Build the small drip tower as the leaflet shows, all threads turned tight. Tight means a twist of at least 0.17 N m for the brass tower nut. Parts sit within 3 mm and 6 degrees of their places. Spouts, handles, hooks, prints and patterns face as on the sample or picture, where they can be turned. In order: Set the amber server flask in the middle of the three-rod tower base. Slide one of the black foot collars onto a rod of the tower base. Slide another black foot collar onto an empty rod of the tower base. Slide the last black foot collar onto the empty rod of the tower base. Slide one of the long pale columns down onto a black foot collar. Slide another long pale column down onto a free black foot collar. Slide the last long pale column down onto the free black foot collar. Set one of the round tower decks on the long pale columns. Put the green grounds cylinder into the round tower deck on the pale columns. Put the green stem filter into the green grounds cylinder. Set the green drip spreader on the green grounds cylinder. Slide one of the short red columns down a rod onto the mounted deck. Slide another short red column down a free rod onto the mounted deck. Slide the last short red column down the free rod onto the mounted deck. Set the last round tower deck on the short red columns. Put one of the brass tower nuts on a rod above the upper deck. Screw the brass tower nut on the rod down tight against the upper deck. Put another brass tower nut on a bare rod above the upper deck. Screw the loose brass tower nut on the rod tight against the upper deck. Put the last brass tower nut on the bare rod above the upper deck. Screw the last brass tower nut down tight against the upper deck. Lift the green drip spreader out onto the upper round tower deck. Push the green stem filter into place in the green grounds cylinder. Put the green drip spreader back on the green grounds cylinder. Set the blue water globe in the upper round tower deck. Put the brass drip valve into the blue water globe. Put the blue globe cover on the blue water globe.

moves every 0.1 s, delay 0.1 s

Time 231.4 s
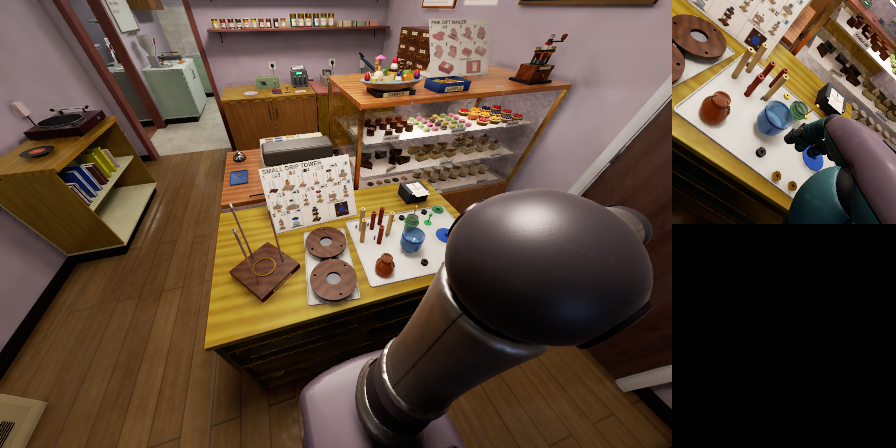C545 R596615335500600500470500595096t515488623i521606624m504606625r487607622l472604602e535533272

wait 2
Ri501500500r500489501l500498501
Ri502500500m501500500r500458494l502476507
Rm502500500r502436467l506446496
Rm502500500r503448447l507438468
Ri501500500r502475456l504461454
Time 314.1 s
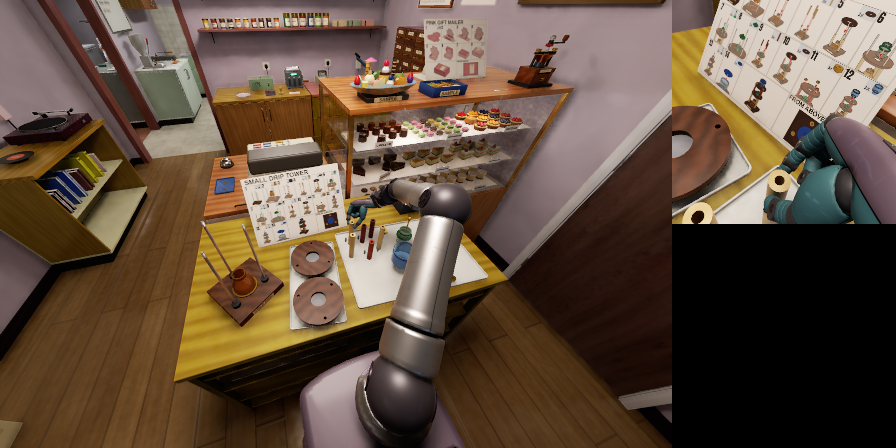C545 R519663415467588467430500571009t515530625i515563626m506544574r490540566l478539559e559576338

Rt501517494i502485494m500500497r500500497l501500497
R500498499t501517495i503483494m500500497r500500497
R500494499m500500497r500500497l500500498
R500488499m500500497r500500497l500500498
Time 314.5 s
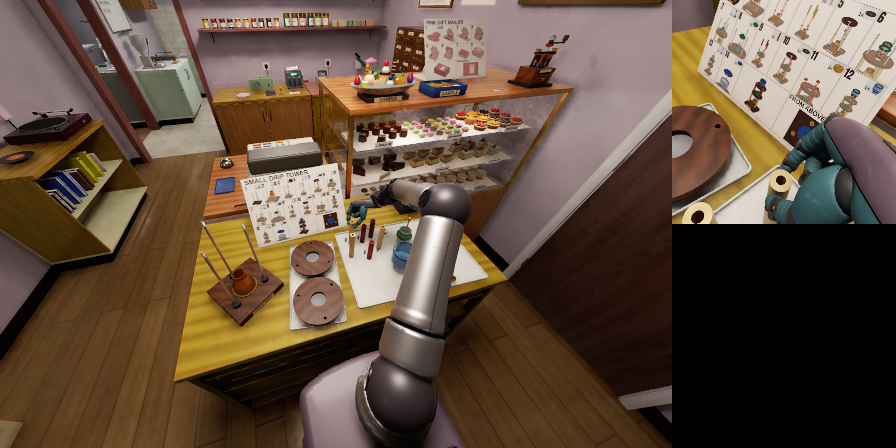C545 R519663415467588467430500571007t515531624i516562625m506544570r490540562l479540556e559576338

R499479498m500500497r500500497l500500498
R497470497
R492461495t502517495m500500497r500501497l500501498
R486454492
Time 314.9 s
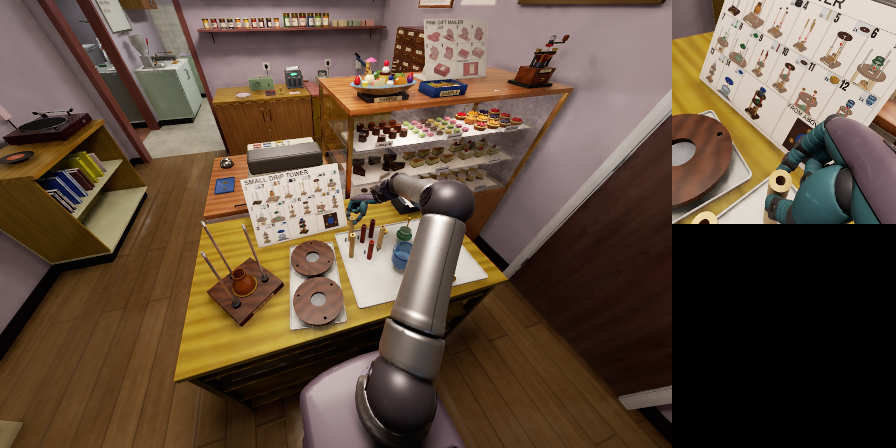C545 R519656415467588467430500571007t515531624i516562625m507544567r490540559l479540554e558573336

R478449487m500500497l500501498
R472446484
R467445481t502512497i501488497m500501498r500501499l500501498
R464446479
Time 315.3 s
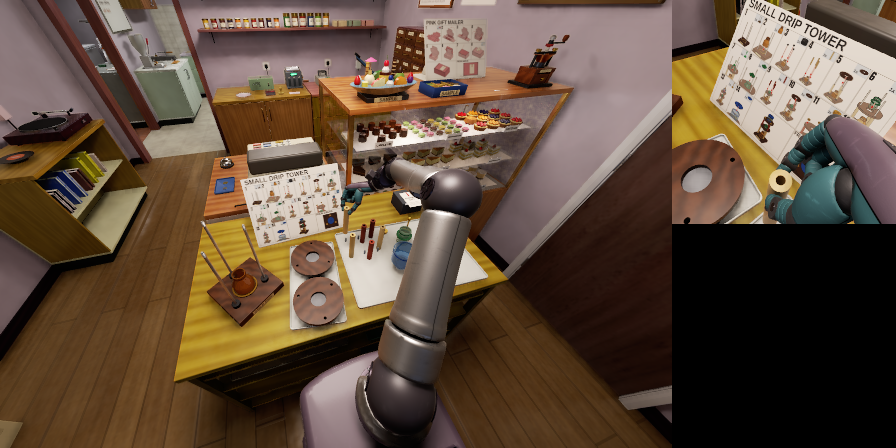C545 R512639411467588467430500571007t515531624i516562625m507544564r490541557l478541552e554564330

R462447478t502509498i501491498m500501499
R461448477i501490497r499501499
R460448477500500500500
R459448477r499502499
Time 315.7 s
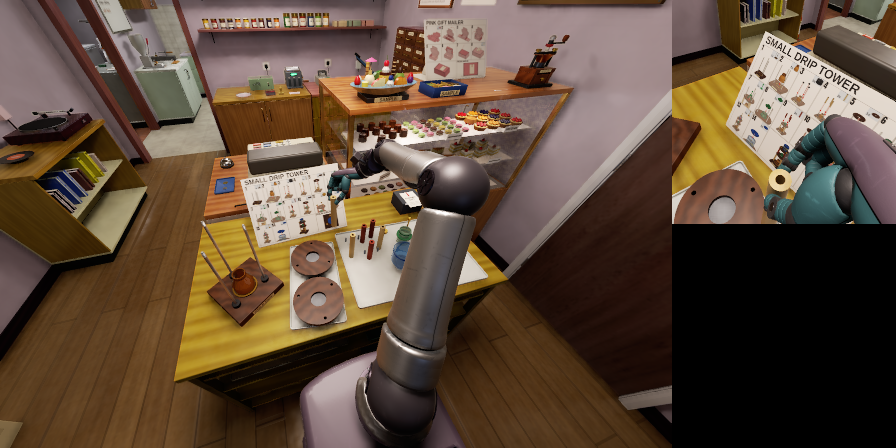C545 R499622404467588467430500571008t516531624i515563626m507545563r490542556l478542551e548553321

R459449476
R459450476
R459451475
R457452474
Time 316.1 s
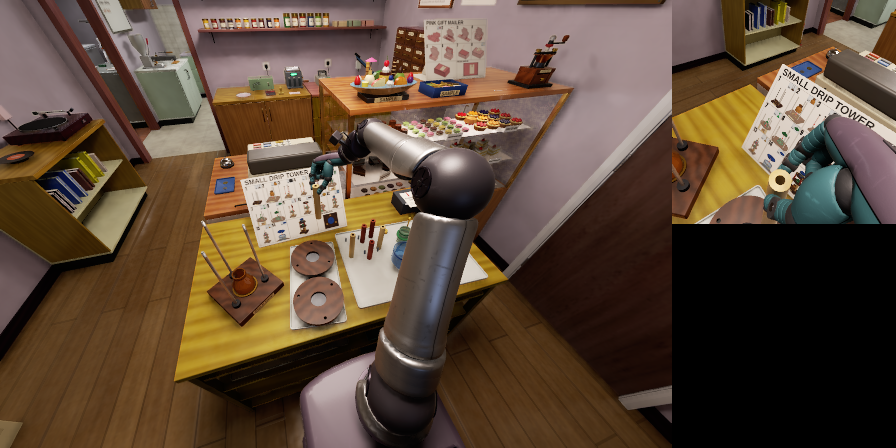C545 R485605397467588467430500571008t516531624i515562626m507545563r489543556l478542550e541545312

R457453473
R456455472t501511497i502490497
R455457471i502489497
R454459470
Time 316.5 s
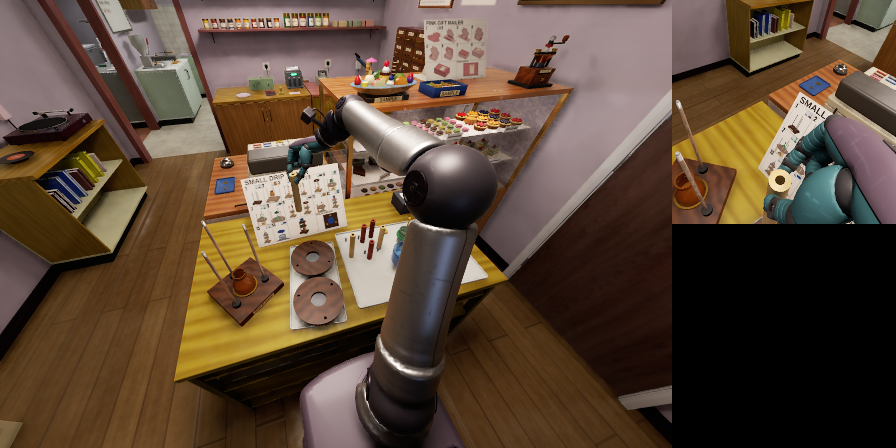C545 R470589388467588467430500571008t516531624i516562626m507545563r489543556l478542550e536541304

R453463469
R452467467
R451474466
R451482466
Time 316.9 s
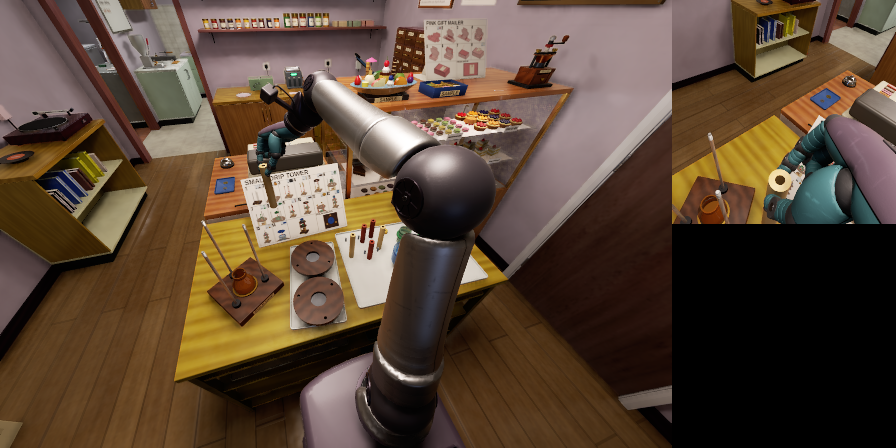C545 R454577378467589467430500571008t516531624i516562626m507545563r489543556l478542550e531538298

R456494468
R463504473
R475512480
R484516486
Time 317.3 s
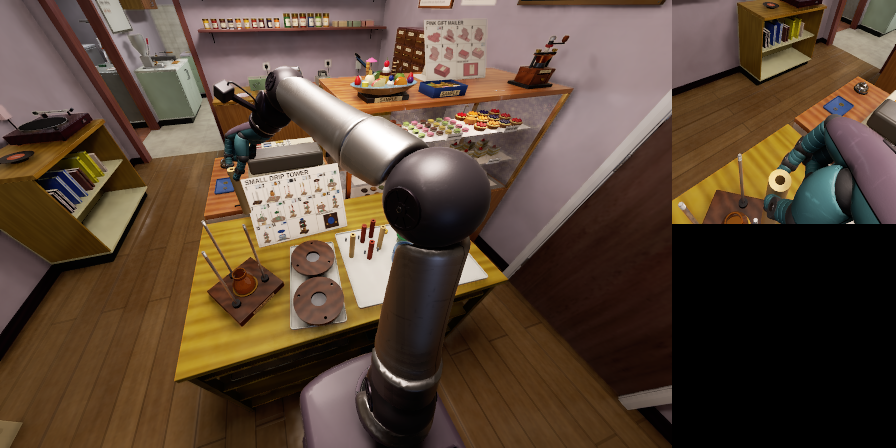C545 R439575368467589467430500571008t516531624i516562626m507545563r489543556l478542550e528537294

R493517492500500501500
R498514496
hold
R501503499
